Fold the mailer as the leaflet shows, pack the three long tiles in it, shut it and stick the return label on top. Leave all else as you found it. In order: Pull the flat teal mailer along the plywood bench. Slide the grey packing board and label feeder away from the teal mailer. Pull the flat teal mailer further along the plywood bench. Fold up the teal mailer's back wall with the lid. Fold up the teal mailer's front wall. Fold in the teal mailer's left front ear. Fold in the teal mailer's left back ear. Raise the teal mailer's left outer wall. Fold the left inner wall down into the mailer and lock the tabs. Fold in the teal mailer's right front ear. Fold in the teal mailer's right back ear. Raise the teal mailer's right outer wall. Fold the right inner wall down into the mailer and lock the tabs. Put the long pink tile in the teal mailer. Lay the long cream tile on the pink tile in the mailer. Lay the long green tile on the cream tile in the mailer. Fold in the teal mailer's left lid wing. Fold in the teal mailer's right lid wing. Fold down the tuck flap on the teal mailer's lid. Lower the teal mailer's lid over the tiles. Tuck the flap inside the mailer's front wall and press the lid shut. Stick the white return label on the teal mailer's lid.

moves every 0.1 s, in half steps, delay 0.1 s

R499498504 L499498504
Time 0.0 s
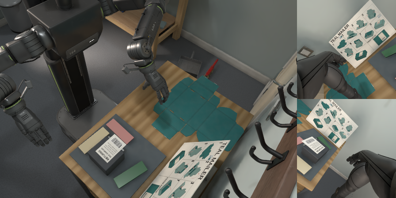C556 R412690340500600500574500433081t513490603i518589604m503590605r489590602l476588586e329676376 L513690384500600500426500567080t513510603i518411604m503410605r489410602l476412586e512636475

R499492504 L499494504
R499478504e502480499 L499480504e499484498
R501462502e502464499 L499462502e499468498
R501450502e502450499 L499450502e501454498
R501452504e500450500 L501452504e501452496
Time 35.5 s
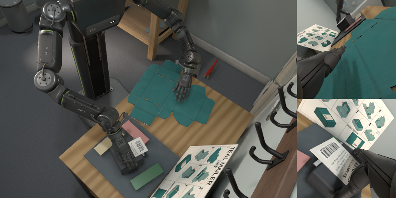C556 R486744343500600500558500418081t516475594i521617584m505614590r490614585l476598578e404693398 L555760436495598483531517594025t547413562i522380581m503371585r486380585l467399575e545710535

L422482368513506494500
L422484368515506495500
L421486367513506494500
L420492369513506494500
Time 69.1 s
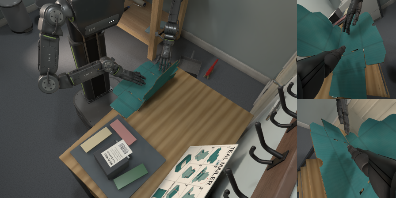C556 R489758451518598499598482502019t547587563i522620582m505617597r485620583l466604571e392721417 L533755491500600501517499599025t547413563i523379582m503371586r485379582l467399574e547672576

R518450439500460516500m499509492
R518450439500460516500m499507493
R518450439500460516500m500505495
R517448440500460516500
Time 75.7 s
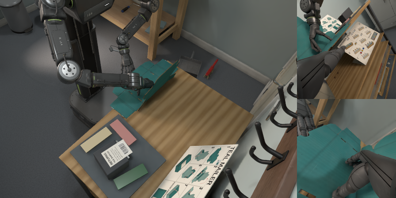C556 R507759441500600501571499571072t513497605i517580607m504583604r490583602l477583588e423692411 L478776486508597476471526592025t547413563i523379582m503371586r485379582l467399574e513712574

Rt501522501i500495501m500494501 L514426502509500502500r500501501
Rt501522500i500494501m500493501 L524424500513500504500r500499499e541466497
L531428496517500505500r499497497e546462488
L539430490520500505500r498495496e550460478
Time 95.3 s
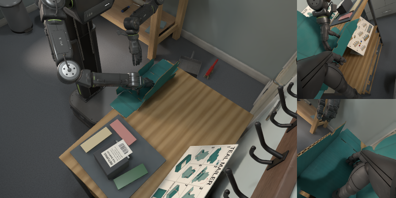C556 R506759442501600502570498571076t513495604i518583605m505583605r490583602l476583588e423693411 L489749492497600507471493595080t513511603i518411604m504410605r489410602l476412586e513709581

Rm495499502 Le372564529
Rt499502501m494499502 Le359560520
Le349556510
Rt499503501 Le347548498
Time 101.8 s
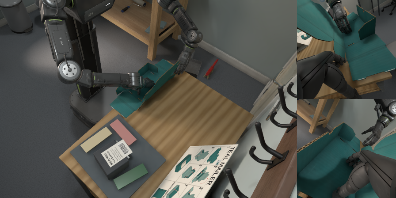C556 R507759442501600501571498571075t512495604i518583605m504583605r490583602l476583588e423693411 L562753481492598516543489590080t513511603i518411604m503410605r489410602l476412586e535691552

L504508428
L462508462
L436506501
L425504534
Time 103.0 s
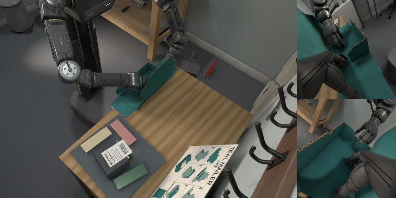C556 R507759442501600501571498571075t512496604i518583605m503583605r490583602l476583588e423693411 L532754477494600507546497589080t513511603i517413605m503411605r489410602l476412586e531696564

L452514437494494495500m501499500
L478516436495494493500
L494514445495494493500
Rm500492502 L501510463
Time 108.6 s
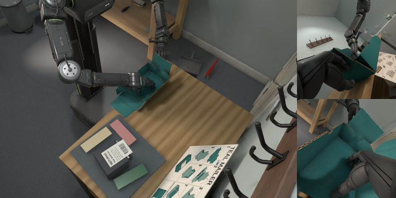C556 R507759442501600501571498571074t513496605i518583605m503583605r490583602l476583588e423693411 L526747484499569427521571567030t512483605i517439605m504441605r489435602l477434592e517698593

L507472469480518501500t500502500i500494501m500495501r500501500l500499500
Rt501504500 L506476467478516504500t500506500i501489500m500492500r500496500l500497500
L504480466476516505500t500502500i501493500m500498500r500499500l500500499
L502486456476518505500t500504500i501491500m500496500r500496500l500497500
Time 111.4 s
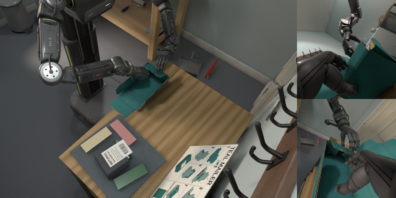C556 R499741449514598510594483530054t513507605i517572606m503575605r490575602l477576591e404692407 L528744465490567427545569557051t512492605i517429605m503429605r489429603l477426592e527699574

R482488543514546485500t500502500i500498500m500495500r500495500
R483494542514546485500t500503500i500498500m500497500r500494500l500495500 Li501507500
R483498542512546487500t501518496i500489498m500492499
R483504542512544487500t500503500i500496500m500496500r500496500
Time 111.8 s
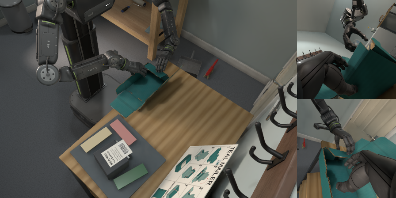C556 R497739456524596512597475505040t513516604i517567605m504570605r490568602l477569592e397702414 L528744465490567427545569557050t512492605i517429605m503429605r489429603l477426592e527699573

R486526536511540488500i500496500m500495500r500497500l500497500
R490546529509534490500t500502500i500497500m500499500r500495500l500494500
R498548514507524493500t501520494i500489498m500495499
R504534501t500499500i500498500m500496500l500498500
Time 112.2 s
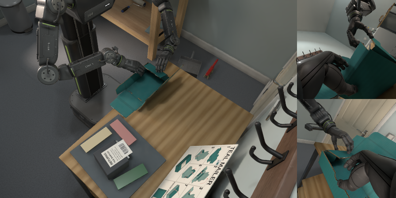C556 R496744461532594512594470485026t514524603i517560605m504565605r490563602l477564592e392712425 L528744465490567427545569557050t512492605i518430605m503429605r489429603l477426592e527699573

R510516493t500502500i500499500m500499500r500496500l500496500e506506505 Li501506500
R514506488t498487503i500504501m500499501r500499500l500499500
R514500488t498490501
R514498488t497491500 Li500505500
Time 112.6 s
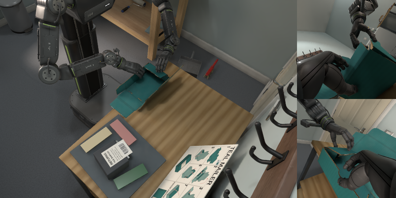C556 R498746459533594512594469483031t514517605i517560605m504562605r490561602l477562592e393712426 L528744465490567427545569557050t512492605i518430605m503429605r489429603l477426592e527699573

Rt498495500m500499500l500501500
Rt498499500
R493494505t498501500 Li501504500
R483488506500502500500t498503500
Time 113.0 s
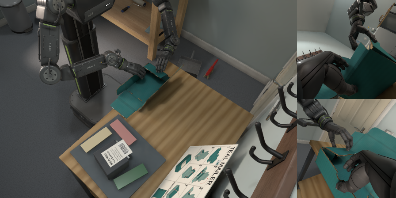C556 R499746459533594512594469483037t513512605i517561605m504561605r490561602l477563592e394712425 L528744465490567427545569557050t512492605i517430606m503429605r489429603l477426592e527699573

R477470490504504501500t498504500
R473458461512508505500t500504500
R467466426519514509500t501503500
R463484398523520513500t501503500 Li501503500
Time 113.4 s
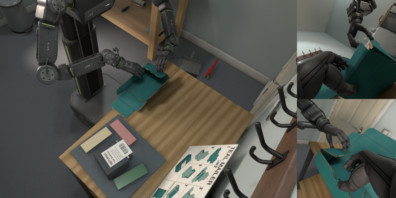C556 R495741454532594515593472478033t512516605i517561605m504561605r490561602l477563592e391709422 L528744465490567427545569557050t512492605i518430606m503429605r489429603l477426592e527699573

R458500383526522513500
R458510374527524514500
R460512373529524513500e459428454
R462516370529526513500
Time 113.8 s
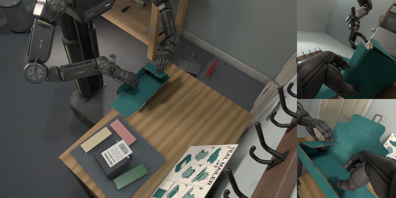C556 R489742436527593525592483464031t512518605i517561605m504561605r490561602l477563592e383699414 L528744465490567427545569557050t512492605i518430606m503429605r489429603l477426592e527699574

R466518368530526514500 Li500502500
R475520368530526514500
R493520371527526514500
R519518379526524513500
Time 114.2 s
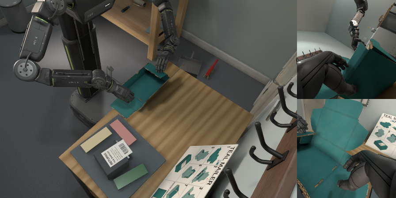C556 R485745417524590536587497450031t512518605i517561605m504561605r490561602l477563592e381690409 L528744465490567427545569557050t512492605i517430605m503429605r489429603l477426592e527699574

R552516393525522512500 Li501501500
R576512412520518511500
R566508444513512507500
R543502471
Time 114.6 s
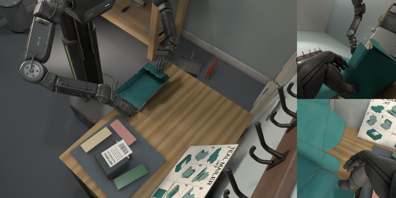C556 R494748402523586545581509442031t512518605i517561605m504561605r490561602l477563592e392691407 L528744465490568427545569557050t512492605i518429605m503429605r489429603l477426592e527699574

hold
hold
hold
hold
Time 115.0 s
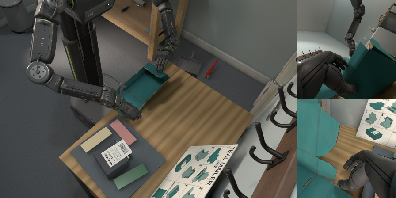C556 R496748400523586545580510441031t512518605i517561605m504561605r490561602l477563592e395692407 L528744465490567427545569557051t512492605i518429605m503429605r489429603l477426592e527699574

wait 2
R513506518 Li500501499
R528514531t500504500i500497500m500497500r500498500l500498500
R537518542500498500500t500505500i500495500m500495500r500495500l500496500
R538518541t500506500i500495500m500495500l500496500
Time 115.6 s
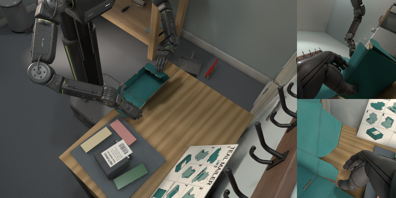C556 R498749403523586545580510441028t512519605i517559605m504560605r490560602l477562592e398694408 L528744465490567427545569557051t512492605i518429605m503429605r489429603l477426592e527699574

R533514535500498500500t500505500i500495500m500495500r500495500l500495500 Li500502501
R524510527t500503499i500499500m500499500r500496500l500495500
R513506518t501509498i500495499m500497499
Rt500503499i500498499m500499499
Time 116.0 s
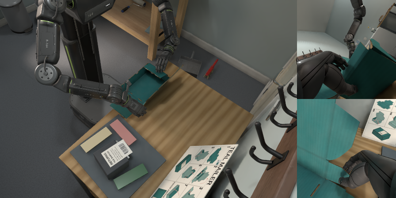C556 R504751408522586546581510442017t512525604i517555605m504555605r490554602l477556592e402696410 L528744465490567427545569557051t512492605i517429605m503429605r489429603l477426592e527699574

Rt501508498i500495499m500497499
Rt500498501i500500501m500499501r500498500l500497500
R499498501t500500501i500498501m500497501r500496500l500494500
Rt499500502i500497501m500496501r500495500l500494500
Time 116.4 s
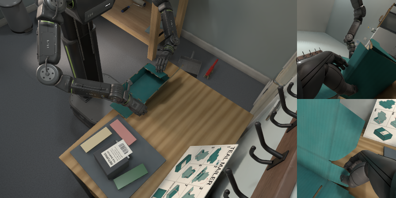C556 R504752409522586545581510442009t513530604i517551605m504553605r490552602l477553592e402696410 L528744465490567427545569557051t512492605i517429605m503429605r489429603l477426592e527699574

Rt500503501i500495500m500495500r500495500l500494500 Li501502500
Rt500504500i500494500m500494500r500495500l500494500
Rt500506500i500494500m500494500r500495500
Rt500505500i500495500m500494500r500495500
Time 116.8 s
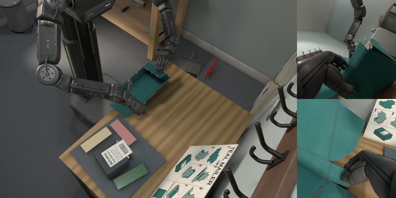C556 R504752409522586545581510442002t513532605i517547606m504547606r490546602l476546592e402696410 L528744465490567427545569557051t512492605i518429605m503429605r489429603l477426592e527699574

Rt500505498i500496498m500499499r500495500l501497500
Rt501513495i500493497m500499498 Li500502500
Rt502519491i499491495m500498497r500498499
Rt502519491r500497498
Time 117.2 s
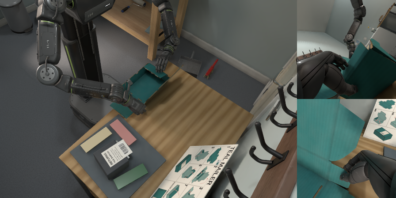C556 R504752409522586546581510442000t513533605i518545606m504545605r489543603l477542592e402696410 L528744465490567427545569557051t512492605i518429605m503429605r489429603l477426592e527699574

R490498507497506497500t502519492i499489496m500496498r501496498l500498499
R483496512495512493500e476502502
R477494519494518492500
R474494522493522490500t501517493i499487495r500498499
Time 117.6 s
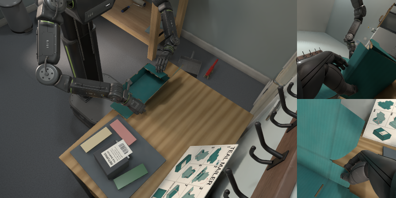C556 R503751409525587543579508439000t514535604i518546606m503545605r490542602l477540591e399697410 L528744465490567427545569557051t512492605i518428605m503429605r489429603l477426592e527699574

R473496527491526489500
R474498528491530489500
R476502529490532488500
R477504528488530489500
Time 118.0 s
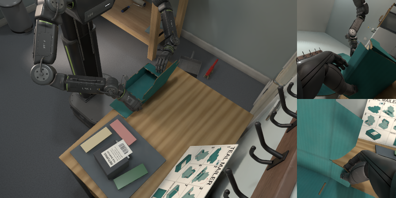C556 R499750413535587535570501429000t514535604i518546606m503544604r489542602l477540591e392701415 L528744465490567427545569557051t512492605i518429605m503429605r489429603l477426592e527699574

R484504520491522492500
R491504513
hold
Rt500518492i498487494m500498499r501498499
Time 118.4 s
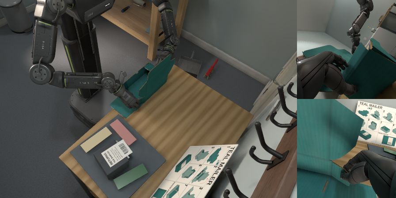C556 R497751415542587527561494421000t514534604i518545606m503544604r489542602l477540591e389705419 L528744465490567427545569557050t512492605i518429605m503429605r489429603l477426592e527699574

hold
hold
R497504503500500500500
hold
hold
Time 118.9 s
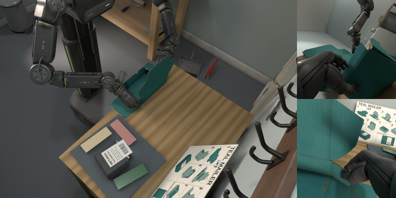C556 R497751415543586526561494421000t513535604i516545606m503544604r490542602l477540591e389706419 L528744465490567427545569557050t512492605i518429605m503429605r489429603l477426592e527699574

R499502501 Li500501501
hold
L497502497504500496500i500501500
L493504493514498485500
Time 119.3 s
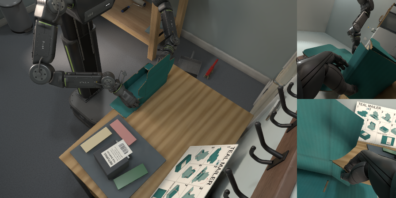C556 R497751415543586526561494421000t513534604i516545606m503544604r490542602l477540591e389706419 L528744465490568427545568557050t512492605i518430606m503429605r489429603l477426592e527699574

L488506492523496475500t500499500m500501500r500501500l500502500
Rm500498501 L488508492528494466500t500494500i500501500m500502500
L488508492531494463500t501490500i500503500m500503500r500506500l500506500
L490510493530494462500t501493500i500502500
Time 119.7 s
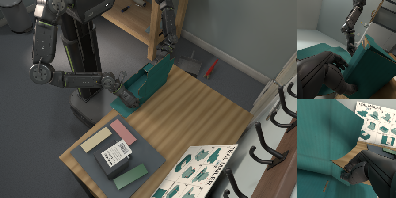C556 R497751415543586526561494421000t513535604i516545606m503545606r490542602l477540591e389706419 L527746464503577436552553567046t512489605i517430605m503431605r489430603l477429592e531693573

L490510493530494462500t501493500i500504500m500503500r500506500l500505500
Rt500517493m501497498 L491512492528496461500t501493499i500504500m500503500r500504500l500503500
L493512493528496461500l500503500
L494514495528496461500
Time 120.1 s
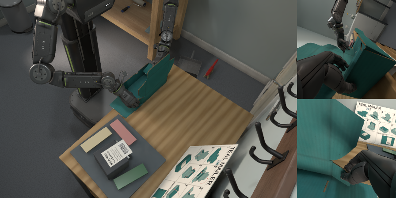C556 R497751415543586526561494421000t512534604i516545606m503544606r490542602l477540591e389706419 L526748463521583449559531574041t512488605i517434605m503434605r489437603l477435592e540679565

L499516499528496458500
L500516500527496456500t502492500
L504518501525498455500t502490499m500501499e508426394
L506516503522500455500t502488498i501505499m500504499r500503500l500502500e499448409
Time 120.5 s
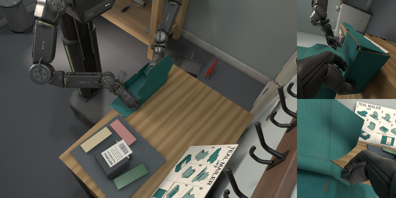C556 R497751415543586526561494421000t512534604i516545606m504544605r490542602l477540591e389706419 L526750463540583460562508578039t512486604i517434605m503435605r489437603l477436592e544664549

L506516503520500458500t502488498i500507499m500504499l500503500e496468431
L503514503517502461500t502488498i500508499m500504500r500503500e494488448
L503514503513502466500t502489498i500508499m500503500r500502500l500502500e493502461
L502512504510502468500t502488498i500508499m500504500r500503500l500503500e493514475
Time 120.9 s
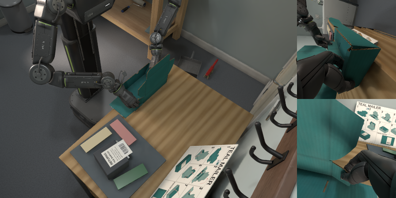C556 R497751415543586526561494421000t512534604i516545605m504544605r490542602l477540591e389706419 L528752464557575467561488578028t512479603i517439605m504439604r489440603l477439592e544661540

L501510501506504470500t502487498i500508499m500504500e495520487
L500508503505504472500t502487497i500508499m500504499r500503500l500503500e495524493
L500506503503504476500t502486496i500508498m500504499r500503500l500503500e496522496
Lt502485495i500508498m500504499r500504500l500504500
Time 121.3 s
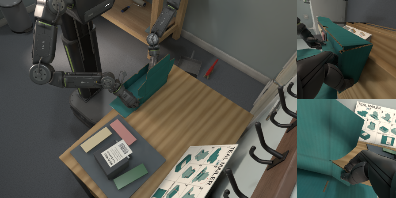C556 R497751415543586526561494421000t512534604i516545605m504544605r490542602l477540591e389706419 L529753465567567468560476576018t513475603i518444604m504444604r489444603l477442592e543663539

Lt502485495i499508498
L496502499500502497500t502484495i499508498m500503499
Lt502484495i499508498m500503500r500502500l500502500
Lt503482494i500509498m500503500
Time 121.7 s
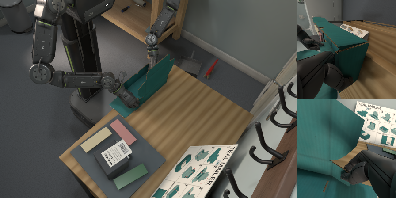C556 R497751415543586526561494421000t512534604i516545605m504544605r490542602l477540591e389705419 L529753465570564468559474576012t512472603i517447604m504448603r489447603l477445592e543664539

Lt503481493i500510498m500503500r500502500l499502500
Lt503480492i500511497m500503499r500502500l499502500
Rt502518492m500498499r500498499 Lt503478491i500511496m500504499r500503500l500503500
Lt504477490i500510496m500504499l500503500
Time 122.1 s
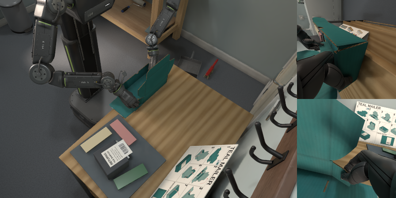C556 R497751415543587526561494421000t512534604i516545606m504544605r490542602l477540591e389705419 L529753465570564468559474576006t512470602i517451604m504452603r489450603l477448592e543664539

Lt504476489i500510496r500502500
L497502494494502503500t504474488i499511496m500504499r500502500l500502500
L501502496486502509500t504473487i499512496m500504499l500502500e500536544
L506500497479504511500t505472486i499513495m500505498r500502499
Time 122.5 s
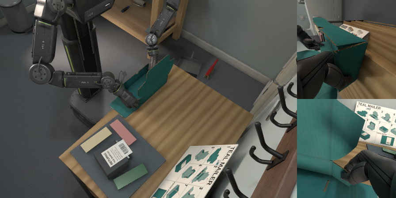C556 R497751415543586526561494421000t512535604i516546606m504545605r490542602l477540591e389705419 L529753465569564466560476576004t512469603i517451604m503453603r489452603l477451592e543665541

L507500498475504512500t505471485i500514494m501506497
L508500500479504511500t506470484i500515493m501508497r500502500l500502500
Lt506470483i500516493m501509496r501505498
Lt506469483m500510496
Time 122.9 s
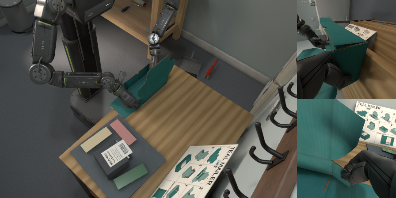C556 R497751415543586526561494421000t512535604i516546606m504545605r490542602l477540591e389705419 L530752465565564458562488577004t512468603i519452604m504452604r489452603l477453592e543671550

Lt506468482i498517492m500510495r501507497
hold
Lt506466480i497518492m500511495r500506498
hold
